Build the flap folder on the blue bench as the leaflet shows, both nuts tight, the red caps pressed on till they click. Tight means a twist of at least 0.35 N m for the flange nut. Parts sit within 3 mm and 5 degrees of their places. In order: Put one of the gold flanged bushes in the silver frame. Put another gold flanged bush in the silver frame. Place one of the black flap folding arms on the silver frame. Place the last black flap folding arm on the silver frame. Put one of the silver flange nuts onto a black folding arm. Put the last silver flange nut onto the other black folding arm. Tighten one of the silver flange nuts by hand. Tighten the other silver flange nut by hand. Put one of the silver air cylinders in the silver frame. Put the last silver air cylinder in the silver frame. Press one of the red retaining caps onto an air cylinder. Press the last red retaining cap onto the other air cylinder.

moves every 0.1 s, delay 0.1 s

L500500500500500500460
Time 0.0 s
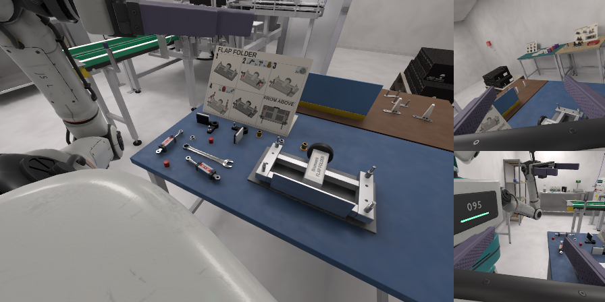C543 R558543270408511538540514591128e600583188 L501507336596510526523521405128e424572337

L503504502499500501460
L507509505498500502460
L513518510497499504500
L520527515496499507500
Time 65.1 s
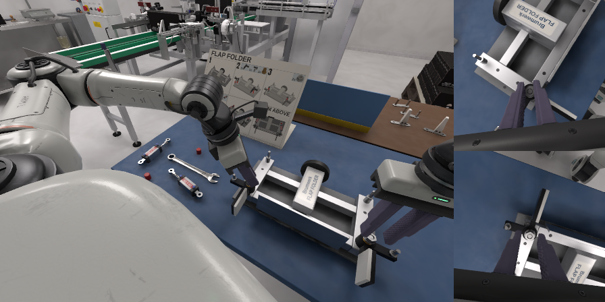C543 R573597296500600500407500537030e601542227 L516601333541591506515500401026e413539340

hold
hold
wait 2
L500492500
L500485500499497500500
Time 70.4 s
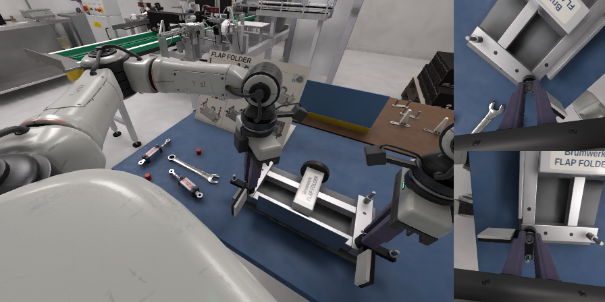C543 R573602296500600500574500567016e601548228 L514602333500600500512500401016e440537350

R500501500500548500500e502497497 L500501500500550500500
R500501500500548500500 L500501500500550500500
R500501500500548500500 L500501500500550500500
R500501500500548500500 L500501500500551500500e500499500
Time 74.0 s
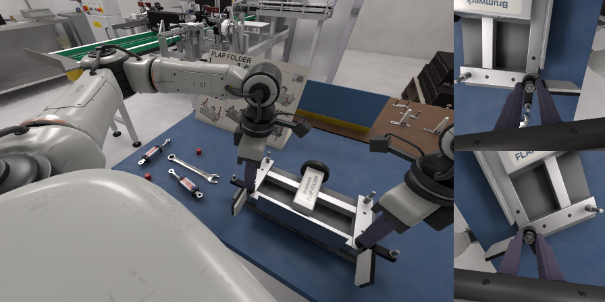C543 R573602296501600500585499553024e601543227 L514603333500600500480500402024e441537350

R500500500500448500500 L500500500500447500500
R500500500500448500500 L500500500500447500500
R500501500500448500500 L500500500500448500500e499498500
R500500500500448500500 L500500500500448500500
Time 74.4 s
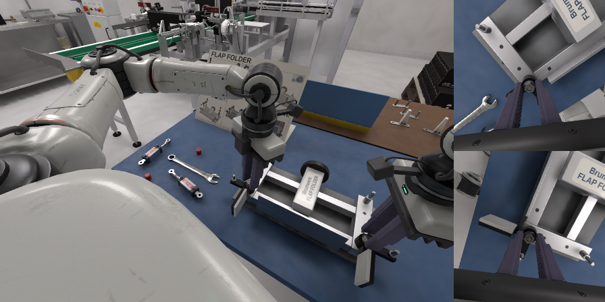C543 R573603296500600500511500599024e602543227 L514603333500600500565500424024e440537350

R500500500500448500500 L501500500500448500500
R500500500500448499500 L500500500500448500500
R500500500500448499500 L500500500500448500500e499498500
R500499500500448500500 L500500500500448500500
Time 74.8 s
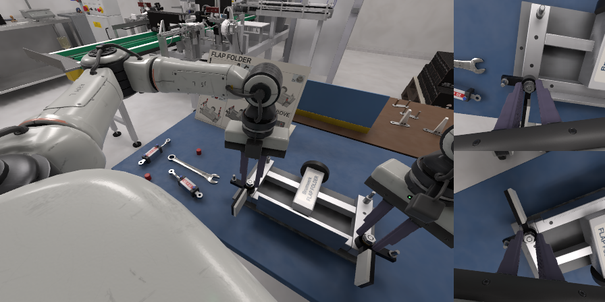C543 R573603296500600500436500577024e602542227 L514603333500600500600500494024e440536350

R500500500500448500500 L500500500500448500500
R500500500500451500500 L500500500500452500500
R500500500500470500500 L500500500500470500500
R500500500500490500500 L500500500
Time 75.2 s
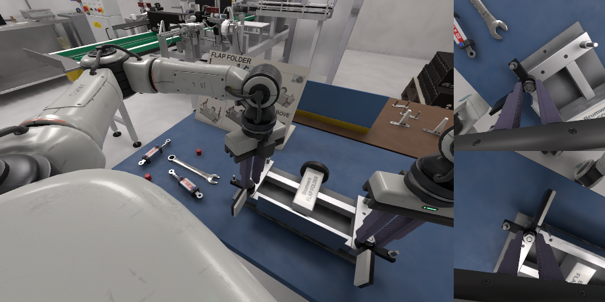C543 R573603296500600500402500519024e602542227 L514603333500600500581500558024e440537350

hold
R500500500500501500476 L500500500500500500476
hold
hold
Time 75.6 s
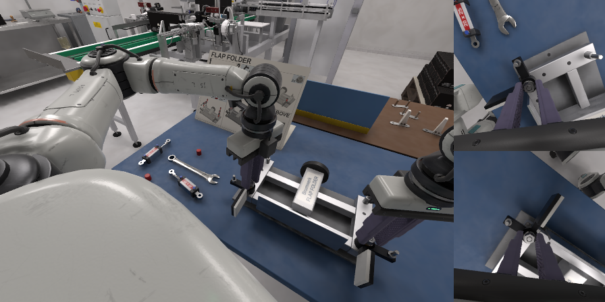C543 R573603296500600500401500510024e602542227 L514603333500600500576500565024e440537350

hold
hold
hold
hold
hold
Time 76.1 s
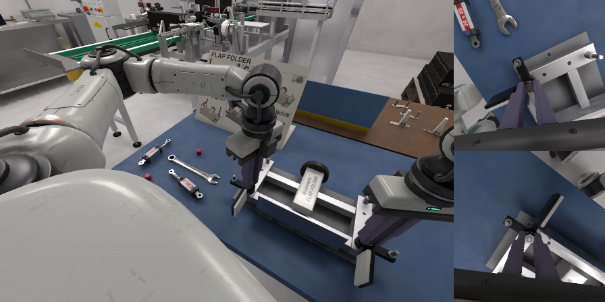C543 R573603296500600500401500511016e602542227 L514603333500600500576500565016e440537350

R500500500500522500500 L500500500500523500500e500498500
R500500500500544500500 L500500500500545500500
R500500500500551500500 L500500500500551500500
R500500500500552500500 L500500500500552500500
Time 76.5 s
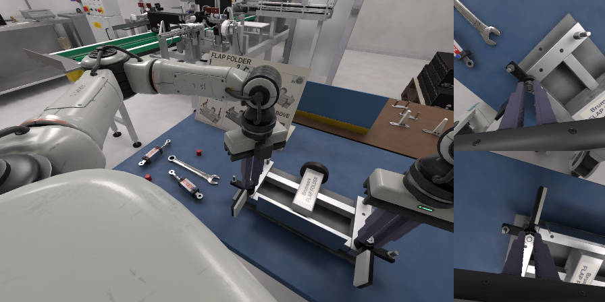C543 R573604296500600500420500560016e602542227 L514604333500600500599500517016e440538350

R500500500500552500500 L500500500500552500500e500498499
R500500500500552500500 L500500500500552500500
R500500500500553501500 L500500500500552500500
R500500500500553500500 L500500500500552500500
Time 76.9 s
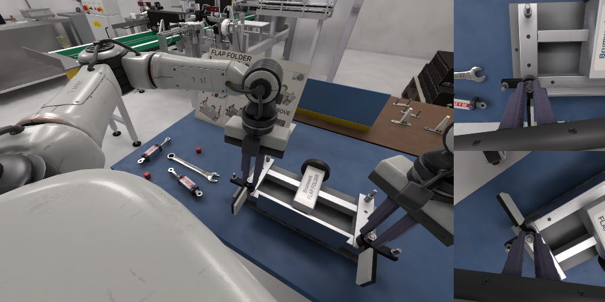C543 R573601296500600500488500599016e602541227 L514601333500600500581500441016e440535350

R500500500500552500500 L500500500500552500500
R500500500500552500500 L500500500500553500500e501497500
R500500500500552500500 L500500500500553500500
R500500500501552500500 L500500500500552500500
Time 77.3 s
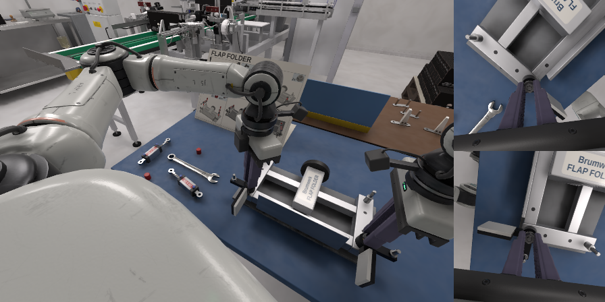C543 R573603296500600500563500578016e601543227 L514603333500600500513500401016e441536350

R500500500501552500500 L500500500500552500500
R500500500500552500500 L500500500500552500500
R500500500500552500500 L500500500500552500500
R500500500500552500500 L500500500500552500500e498498500
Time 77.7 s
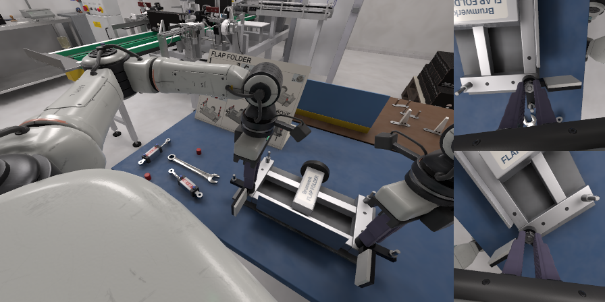C543 R573602296500600500598500519016e602543227 L514603333500600500446500416016e441537350

R500500500500552500500 L500500500500552500500
R500500500500553500500 L500500500500552500500
R500500500500553500500 L500500500500552500500
R500500500500552500500e500505499 L500500500500552500500
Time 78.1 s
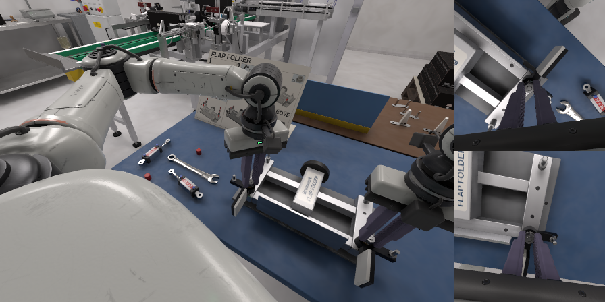C543 R573603296500600500575500434016e601544227 L514603333500600500400500491016e440538350

R500500500500552500500 L500500500500552500500
R500500500500552500500 L500500500500552500500e499499500
R500500500500552500500 L500500500500553500500
R500500500500552500500 L500500500500553500500
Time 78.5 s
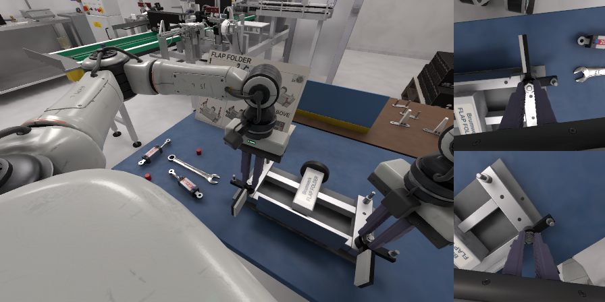C543 R573603296500600500504500400016e601546227 L514604333500600500425500566016e440538350

R500500500500552500500 L500500500500552500500
R500500500500549500510e500503500 L500500500500548500510e501498500
R500500500500530500508 L500500500500530500508
R500500500500510500500
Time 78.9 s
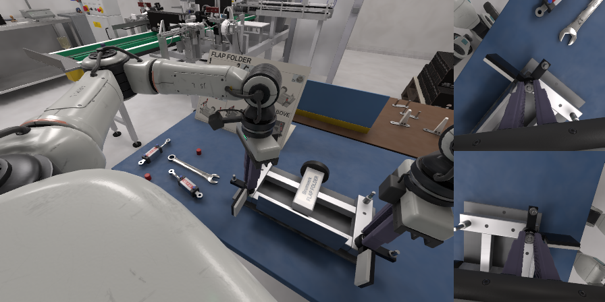C543 R573603296500600500442500418016e601547228 L514603333500600500480500598017e440537350

hold
R500500500500496500500 L500500500500496500500
R500500500500477500500 L500500500500478500500
R500500500500457500500 L500500500500458500500
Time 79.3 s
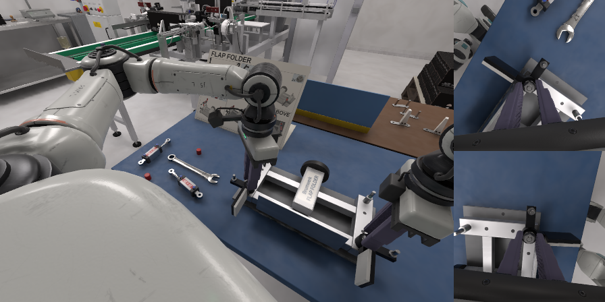C543 R573603296500600500454500411024e601546228 L514603333500600500467500594024e440537350

R501500500500449500500 L500500500500449500500
R501500500500448500500 L500500500500448500500
R500500500500448500500 L500500500500448500500e500498500
R499500500500448500500 L500500500500448500500
